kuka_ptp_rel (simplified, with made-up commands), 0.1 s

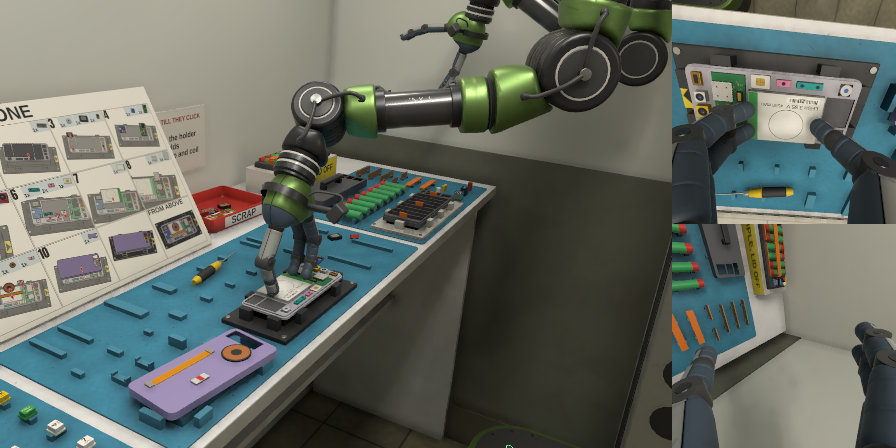R joints 0 -8 130 0 -112 0, 503 -219 302, 76 0 -64, 64 0 76, 126, tips 0 -75 146, 12 74 147, -12 74 147. L joints 26 2 81 -38 -67 -105, 428 460 47, 1 -1 -100, 0 100 -1, 52, tips 0 34 145, 12 -35 147, -12 -35 147. Torso joints 810. Base. Camera 9 1121 425, 43 -83 -35, -88 -48 6

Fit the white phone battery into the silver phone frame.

L: PTP_REL {A1 0.03, A2 -0.02, A3 0.28, A4 0.07, A5 -0.19, A6 -0.20}
L: GRIP(58.0)
L: SET_thumb({thumb_x 0.0, thumb_y 1.1, thumb_z 0.3})
L: SET_index({index_x 0.0, index_y -0.9, index_z 0.0})
L: SET_middle({middle_x 0.0, middle_y -0.9, middle_z 0.1})
